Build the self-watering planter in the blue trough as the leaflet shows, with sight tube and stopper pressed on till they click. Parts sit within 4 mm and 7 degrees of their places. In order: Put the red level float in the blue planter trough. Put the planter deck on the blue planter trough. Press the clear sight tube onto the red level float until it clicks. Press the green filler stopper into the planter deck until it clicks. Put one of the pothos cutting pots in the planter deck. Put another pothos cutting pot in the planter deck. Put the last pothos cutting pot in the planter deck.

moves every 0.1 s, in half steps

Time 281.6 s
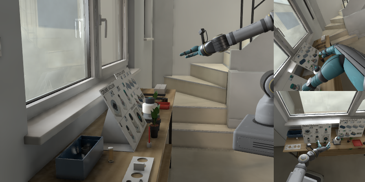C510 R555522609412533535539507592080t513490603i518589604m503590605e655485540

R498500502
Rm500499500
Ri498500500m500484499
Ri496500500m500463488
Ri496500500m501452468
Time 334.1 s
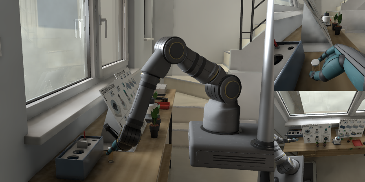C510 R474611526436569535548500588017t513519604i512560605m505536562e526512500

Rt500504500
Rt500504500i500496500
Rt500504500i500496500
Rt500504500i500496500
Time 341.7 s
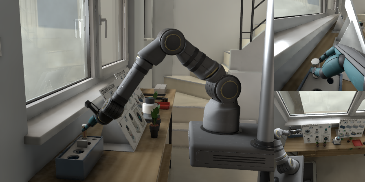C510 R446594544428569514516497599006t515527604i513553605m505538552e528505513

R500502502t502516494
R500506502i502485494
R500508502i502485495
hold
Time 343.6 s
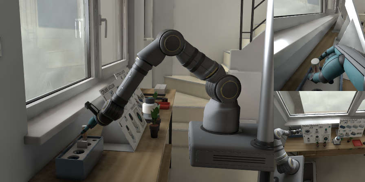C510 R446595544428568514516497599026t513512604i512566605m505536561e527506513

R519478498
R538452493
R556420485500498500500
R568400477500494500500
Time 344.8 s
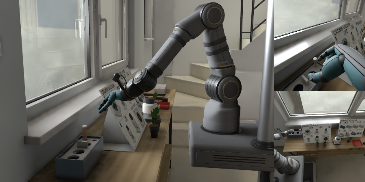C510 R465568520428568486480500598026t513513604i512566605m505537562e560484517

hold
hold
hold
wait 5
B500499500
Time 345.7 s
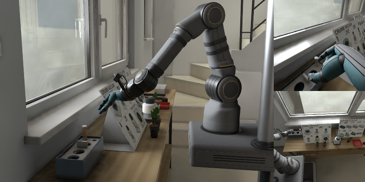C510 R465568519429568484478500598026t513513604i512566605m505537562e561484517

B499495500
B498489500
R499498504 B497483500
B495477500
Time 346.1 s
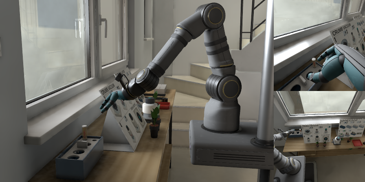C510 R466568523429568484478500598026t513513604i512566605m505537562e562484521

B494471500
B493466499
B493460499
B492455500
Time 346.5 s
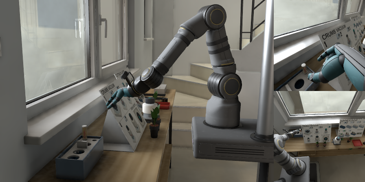C510 R471568537429568485479500598026t513513604i512566605m505537562e567484534

B490451500
B489447500
B489442499
B488438499
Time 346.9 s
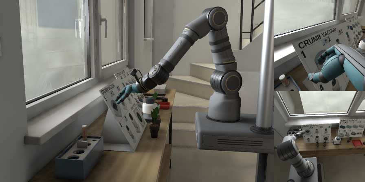C510 R479568558429568485479500598026t513513604i512566605m505537562e574484555

B487435500
B487432500
B486429499
B486427499
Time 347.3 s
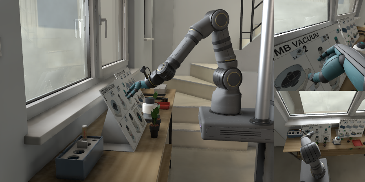C510 R489568589429568485479500598026t513513604i512566605m505537562e584484582

B486426500
B486425500
R500500502 B485425499
B485425499
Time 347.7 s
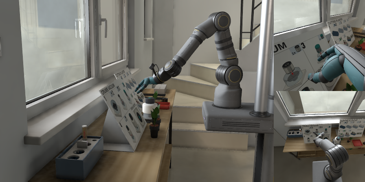C510 R499568615429568485479500598026t513513604i512566605m505537562e595484612

B485425499
B485425500
B486427500
B486429499
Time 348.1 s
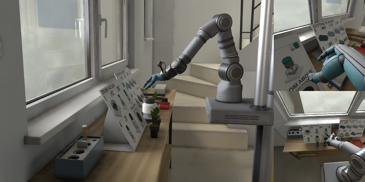C510 R511568649429568485479500598026t513513604i512566605m505537562e605484642

B487431499
B487433500
B488437500
B488441499
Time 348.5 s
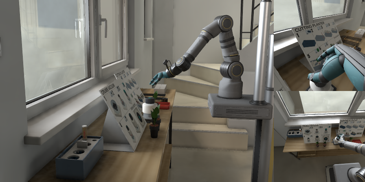C510 R521568675428568485479500598026t513513604i512566605m505537562e615484669

B489445499
B490448500
B491453500
B492458500
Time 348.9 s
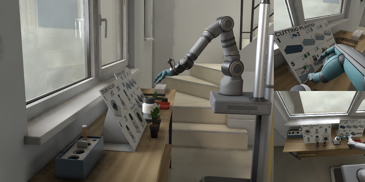C510 R528568696428568485479500598026t513513604i512566605m505537562e623484690

B493464500
B494469500
B495475499
B496480499
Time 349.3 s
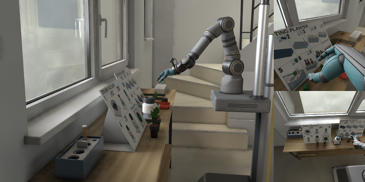C510 R532568708428568485479500598026t513513604i512566605m505537562e627484702

B497486500
B499492500
hold
hold
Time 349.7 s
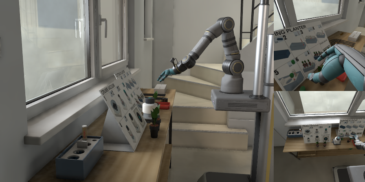C510 R533568710428568485479500598026t513513604i512566605m505537562e629484706

hold
hold
R492532500
R482566497500500502500
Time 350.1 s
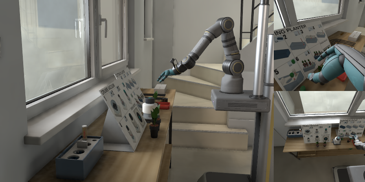C510 R533570710428568485479500598026t513513604i512566605m505537562e628484706

R472606495499500504500
R467628492499500506500
R465642491497500506500
R465644489497500506500
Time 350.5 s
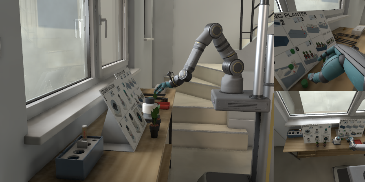C510 R527590709427566485480500598026t513513604i512566605m505537562e610493701

R469630492497500506500
R475608493
R484570497
R492536499500500502500
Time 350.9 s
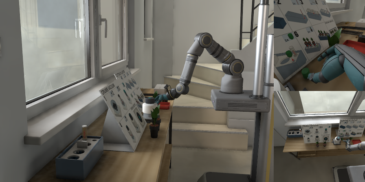C510 R523607707425565485480500598026t513513604i512566605m505537562e596506698

hold
hold
hold
R476520498
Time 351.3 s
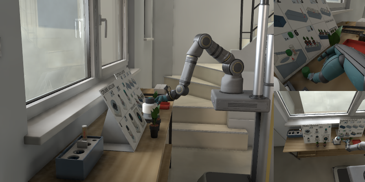C510 R523608707425564485480500598026t513513604i512566605m505537562e595508697

R455538491
R445546490
R453540491
R471524494
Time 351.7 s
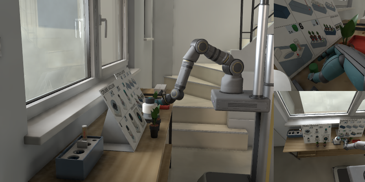C510 R515614706425564485480500598026t513513604i512566605m505537562e590515696

R486512499
hold
hold
hold
Rt500505500i500495500
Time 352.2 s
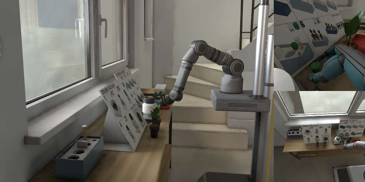C510 R514616705425564485480500598026t513513604i512566605m505537562e589517696

hold
Rt500505500i500495500
Rt500504500i500494500
Rt500504500i500494500
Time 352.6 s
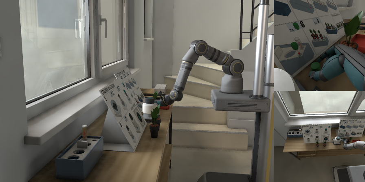C510 R514616705425564485480500598017t513518604i513560606m505537562e589517696

Ri500494500
Rt499504500i500494500
Rt499504500i500494500
Rt500504500i501494500
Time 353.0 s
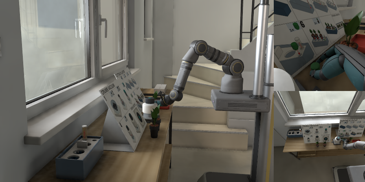C510 R514616705425564485480500598012t513521605i512554606m506537562e589517696

Rt501502499i501496499
Rt501507498i501493497m500500499
Rt501511497i502489496m500500497
R500478500
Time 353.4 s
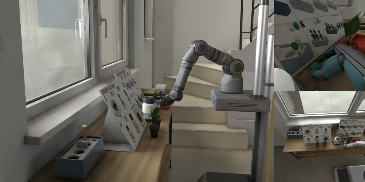C510 R514616705425564485480500598011t513521604i513553605m506537560e589517696

R500442502t500512497m500500497
R504398503500502500500i501490497m500500497
R513364505500504500500
R533350508500512500500t502511497m500500497
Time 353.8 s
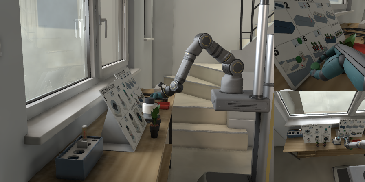C510 R515599706425564486481500598010t512522604i513553605m506537557e595507697

R558352515500520500500
R581366534498534500500
R593386558498548500500m500500498
R587416590500560500500
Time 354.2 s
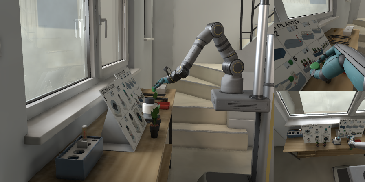C510 R527578712423564500500501600010t514522604i513553605m506537555e612492701

R567450620500570498500
R546476643500574498500t500511498m500501498
R531492659500578498500
R526498662500578498500
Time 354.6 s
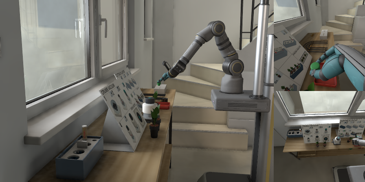C510 R535573736430564530540501592011t513522604i513553605m506538553e615489705

R522500663500578498500
R520500652500572500500
R517502636500564500500
R513502602500548500500
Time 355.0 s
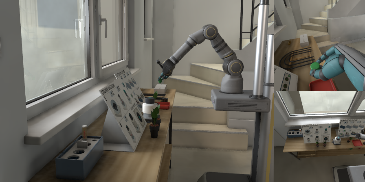C510 R539573761447565555573501569011t513522605i513553605m506538553e607494709

R509500561
hold
hold
hold
hold
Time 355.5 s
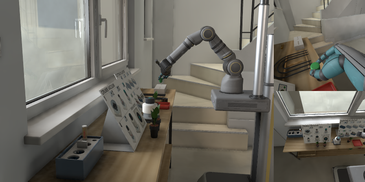C510 R540573766452565559578501563011t513522605i513553605m506538553e604496711

B500501500
B501504500
B501510500
B502515500
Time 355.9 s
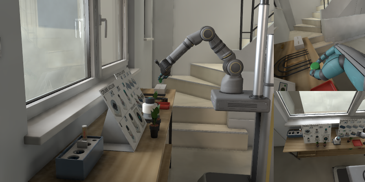C510 R539573764452565559578501563011t513522605i513553605m506538553e603496710

B502521500
B503526500
B503531500
B504535501
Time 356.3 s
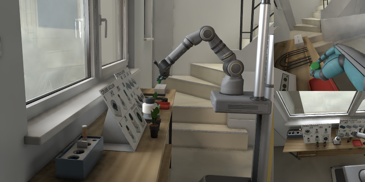C510 R536573753452565559578501563011t513522605i513553605m506538553e600496700

B505540501
B505545500
B505550500
B506554501
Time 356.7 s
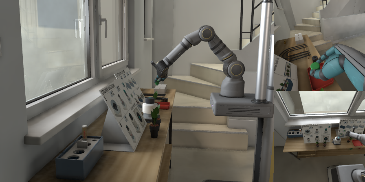C510 R531573734452565559578501563011t513522605i513553605m506538553e596496682

B507557501
B507560500
B507564500
B507567501
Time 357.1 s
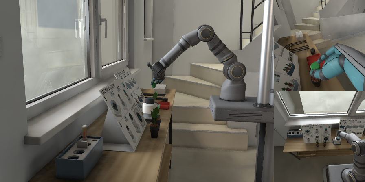C510 R524573709452565559578501563011t513522605i513553605m506538553e589496658

B508570501
B508572500
B508574500
B508575501
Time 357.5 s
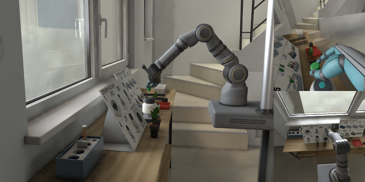C510 R516573679452565559578501563011t513522605i513553605m506538553e581496628

B509576501
R500500502 B509577501
B509577500
B509578500
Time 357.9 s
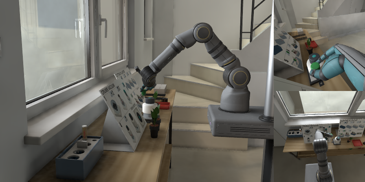C510 R507573648451565559577500563011t513522605i513553605m506538553e572496597

B509577501
B508577501
B508575501
B508574500
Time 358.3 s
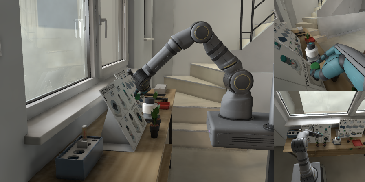C510 R499573616451565559577500563011t513522605i513553605m506538553e564496566

B509572500
B508570500
B508567501
B507565501
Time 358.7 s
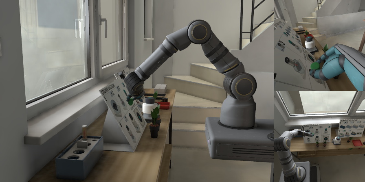C510 R491573588451565559577500564011t513522605i513553605m506538553e556497538

B507562501
B506558500
B506554500
B506550500
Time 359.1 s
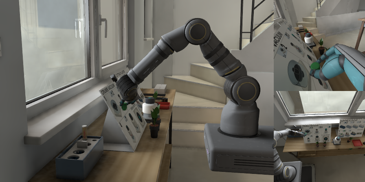C510 R485573565451565559577500564011t513522605i513553605m506538553e550496514

B505546501
B505541501
B504537500
B504532500
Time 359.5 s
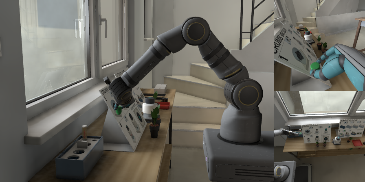C510 R480573548451565559577500564011t513522605i513553605m506538553e545496496

B503527500
B502522500
B502516500
B501511500
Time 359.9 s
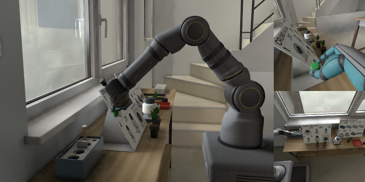C510 R478573540451565559577500564011t513522605i513553605m506538553e543496487

B501506500
hold
hold
hold
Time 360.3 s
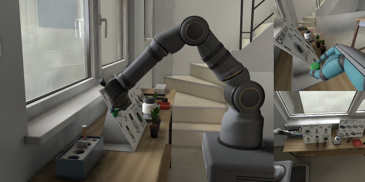C510 R478573539451565559577500564011t513522605i513553605m506538553e542496485

hold
R496500501
R468508506502500502500
R437520510505500503500
R408544512507500506500
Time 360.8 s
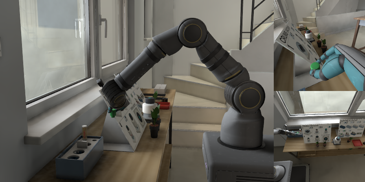C510 R474574540451564559577500564011t513522605i513553605m506538553e539499486

R395566514507500506500
R410588512505500505500
R433600509
R460594506502498502500
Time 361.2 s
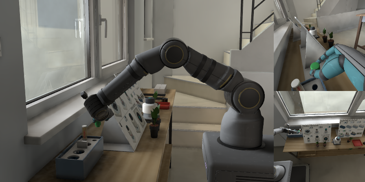C510 R459587542450561562578500563011t513522605i513553605m506538553e526516487

R477576503
R489548502
hold
hold
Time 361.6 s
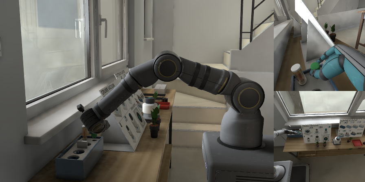C510 R456597542449560562577500564011t513522605i513553605m506538553e523524487

hold
hold
hold
Rt500512497
hold
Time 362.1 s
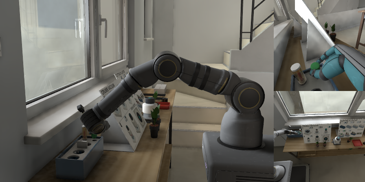C510 R456597542449560561577500564011t513522605i513553605m506538553e523524487

hold
R502506502
R502514502498500502500
R502522502
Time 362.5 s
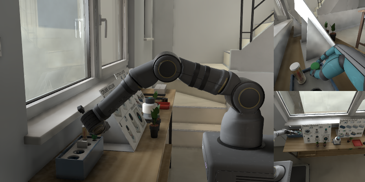C510 R456598542449560561577501564011t513522605i513553605m506538553e522525487

R500524500
R500518500
hold
hold
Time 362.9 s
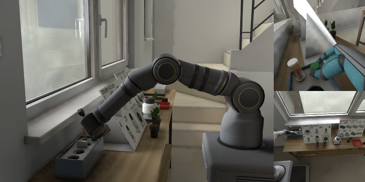C510 R456601542448560561577501564011t513522605i513553605m506538553e522526487

hold
hold
hold
R500506500t501522493i503481493m500499501
R500512500t503534484i506469484
